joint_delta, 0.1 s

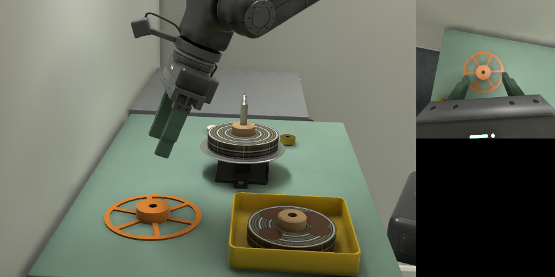R joints -54 31 83 -9 45 -158, 473 409 123, 30 22 -93, 59 -80 0, 69. Torso joints 317. Camera 45 1160 441, 40 -85 -34, -90 -43 2

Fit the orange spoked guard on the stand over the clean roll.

R496542511493444514500
